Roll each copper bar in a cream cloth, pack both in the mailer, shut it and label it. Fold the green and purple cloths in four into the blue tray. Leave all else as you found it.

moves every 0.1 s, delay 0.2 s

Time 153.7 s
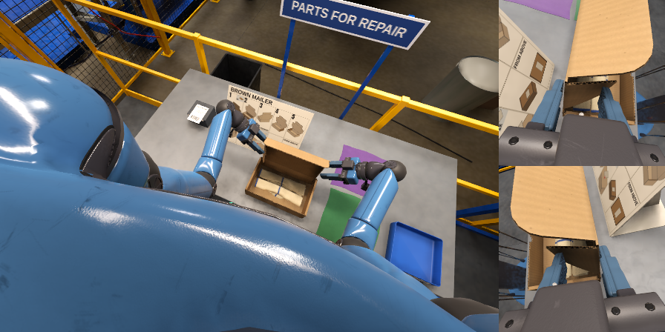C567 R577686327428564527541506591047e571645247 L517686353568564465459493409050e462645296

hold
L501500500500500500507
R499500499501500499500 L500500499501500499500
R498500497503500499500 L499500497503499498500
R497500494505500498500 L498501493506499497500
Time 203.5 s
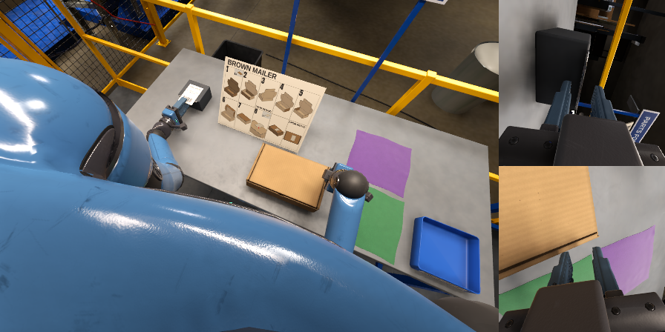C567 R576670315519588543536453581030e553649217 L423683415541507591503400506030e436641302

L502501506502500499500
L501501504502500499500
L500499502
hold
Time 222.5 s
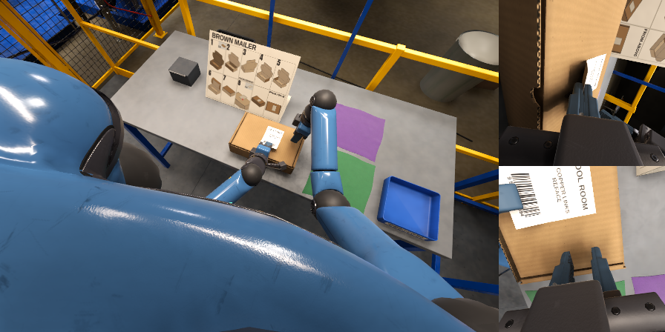C567 R547675360486599506539500592027e556632277 L521679354533552579521415548000e440647256

R470503509498500494500
R472504509497500494500
R476504508497500494500
R483505505499500495500
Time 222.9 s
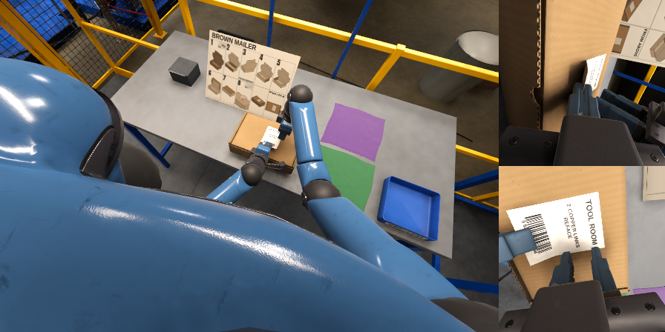C567 R534677364494600502540500592027e548628283 L521679354533552579521414548000e440647256

R490505503
R494505502500500499500
R497505501
R498504500
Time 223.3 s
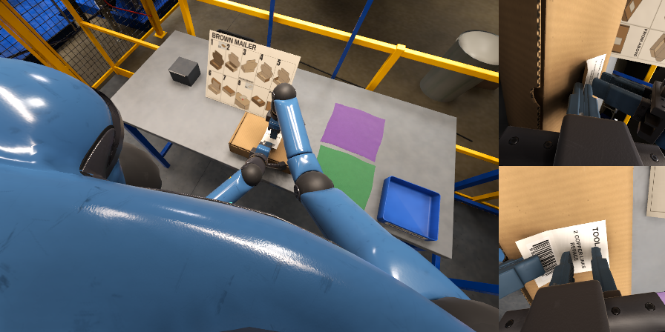C567 R527680366500600500539500592027e543623288 L521679354533552579521414548000e440647256

R499503500
hold
hold
hold
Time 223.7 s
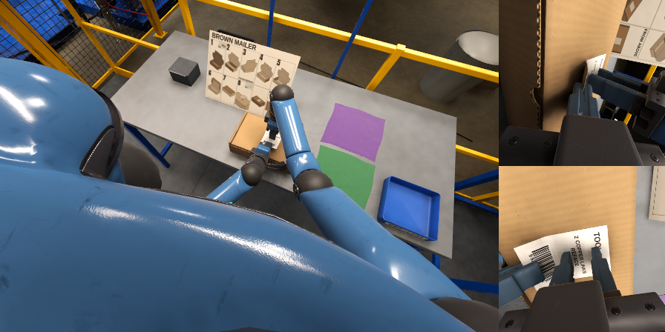C567 R527681367500600500539500592027e542622288 L521679354533552579521415548000e440647256

hold
hold
R500502500
R500505500
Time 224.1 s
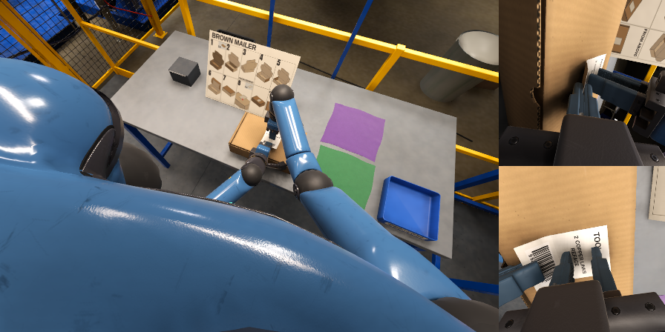C567 R527681367500600500539500592027e542622288 L521679354533552579521414548000e440647256

R500505500
R500506500
R500505500
R500504500
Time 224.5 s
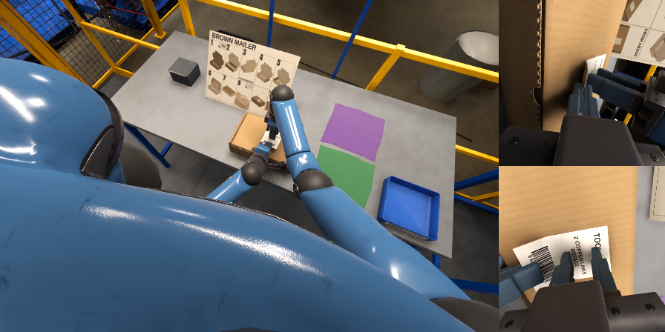C567 R527682367500600500539500592027e542622289 L521679354533552579521414548000e440647256

hold
hold
R500503499
hold
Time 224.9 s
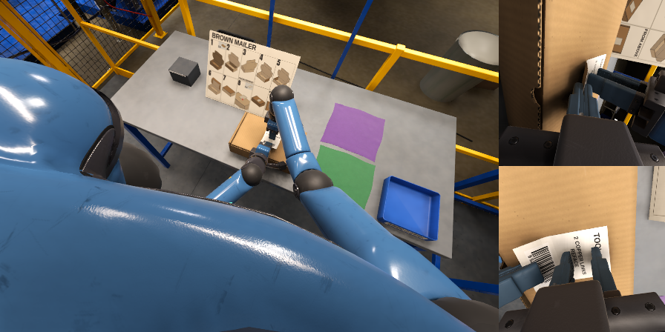C567 R526682367500600500539500592027e542622289 L521679354533552579521415548000e440647256

hold
hold
hold
R500504500
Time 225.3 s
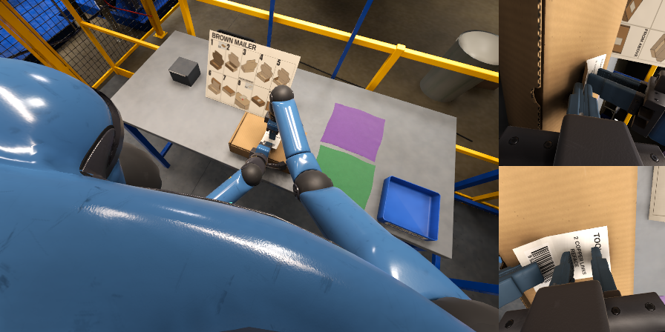C567 R526682367500600501539499592027e542622288 L521679354533552579521415548000e440647256

hold
hold
hold
hold
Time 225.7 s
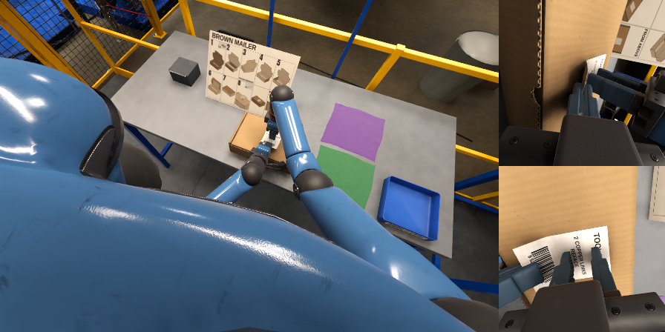C567 R527682367500600501539499592027e542622289 L521679354533552579521415548000e440647256

hold
hold
hold
hold
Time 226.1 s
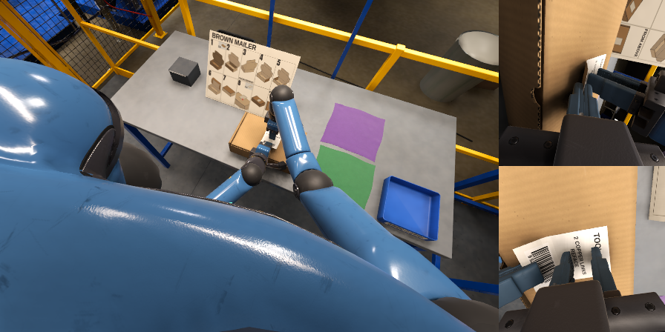C567 R527682367500600501539499592027e542622289 L521679354533552579521415548000e440647256

hold
hold
hold
hold
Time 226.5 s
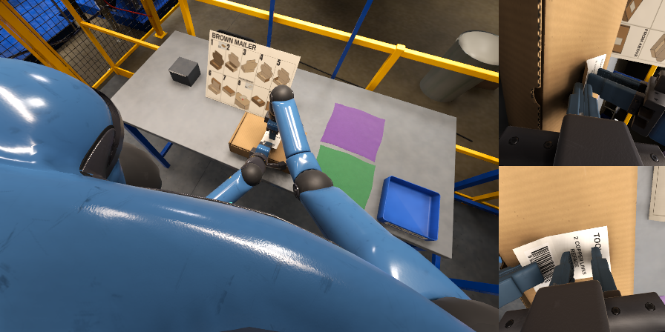C567 R527682367500600501539499592027e542622289 L521679354533552579521415548000e440647256

hold
hold
hold
hold
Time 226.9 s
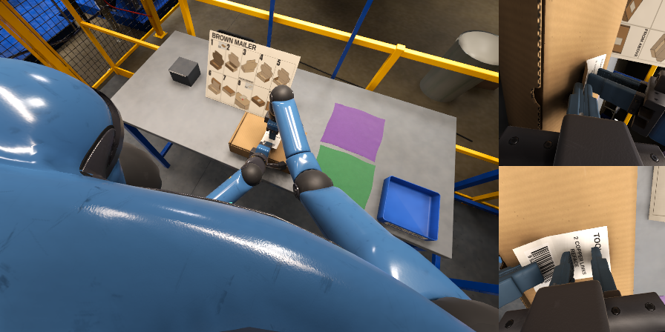C567 R527682367500600501539499592027e542622289 L521679354533552579521415548000e440647256

hold
hold
hold
hold
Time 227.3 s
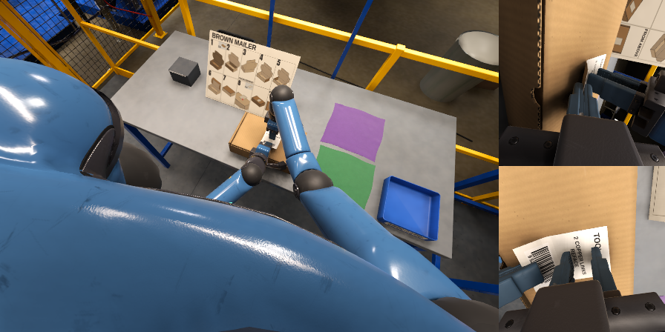C567 R527682367500600501539499592027e542622289 L521679354533552579521415548000e440647256

hold
hold
hold
hold
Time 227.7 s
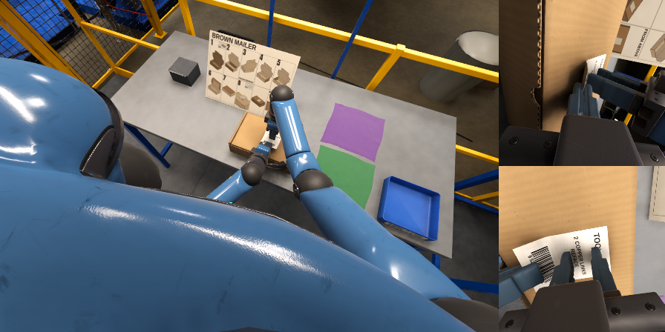C567 R527682367500600501539499592027e542622289 L521679354533552579521415548000e440647256

hold
hold
hold
hold
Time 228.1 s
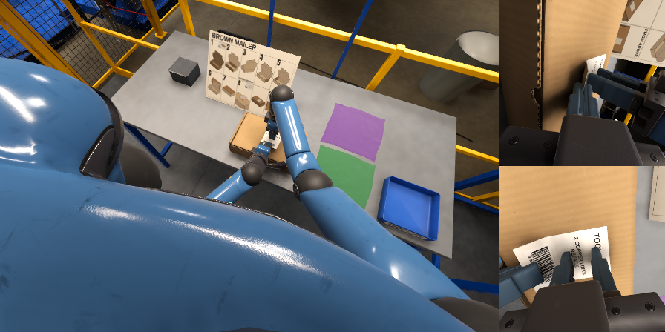C567 R527682367500600501540499592027e542622289 L521679354533552579521415548000e440647256

hold
hold
hold
hold
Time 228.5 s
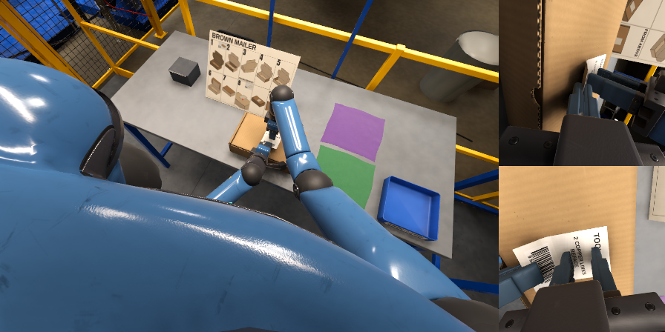C567 R527682367500600501539499592027e542622289 L521679354533552579521415548000e440647256

hold
hold
hold
hold
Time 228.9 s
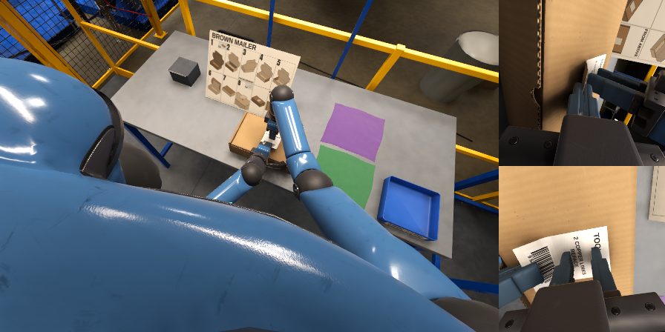C567 R527682367500600501539499592027e542622289 L521679354533552579521415548000e440647256

hold
hold
hold
hold
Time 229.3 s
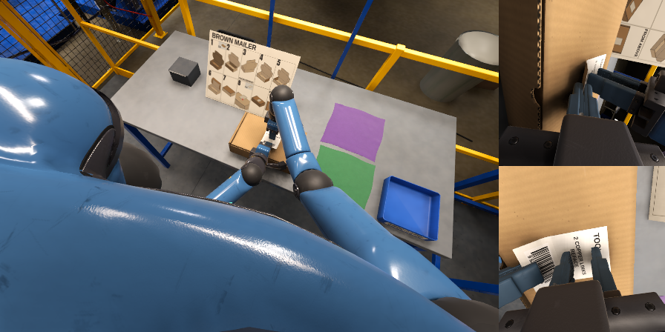C567 R527682367500600501539499592027e542622289 L521679354533552579521415548000e440647256

R500504499
hold
hold
hold
